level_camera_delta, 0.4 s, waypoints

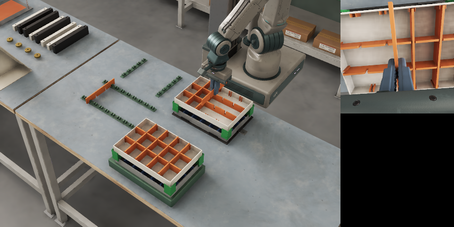R 170 1197 1358, 0 100 0, -78 0 62, 3. Base. Camera 1345, 0 70 72, 100 0 0

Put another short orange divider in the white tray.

R519519495500500500497 B500500500
